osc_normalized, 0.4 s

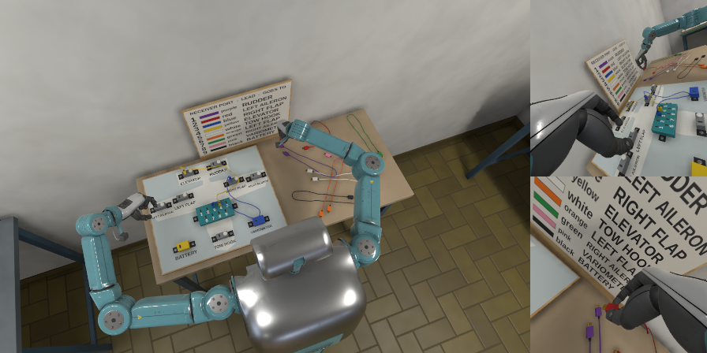R 660 -178 125, -1 3 -100, 100 2 -1, 4, tips 16 34 124, 16 61 125, 7 45 64. L 468 392 241, -4 -30 -95, -75 63 -17, 15, tips 15 -26 124, 15 -68 125, 6 -43 74. Base. Camera -48 122 1356, 41 -12 -90, -33 -95 -2

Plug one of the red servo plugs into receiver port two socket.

[-0.042, 0.207, 0.039, -0.443, -0.015, 0.000, 1.00, 0.000, 0.000, 0.000, 0.000, 0.000, 0.000, 0.000, 0.000, 0.000, 0.000, 0.000, 0.000, 0.000, 0.000, 0.000, 0.69, 0.000, 0.000, 0.000, 0.000, 0.000, 0.000, 0.000, 0.000, 0.000, 0.000, 0.000, 0.000]
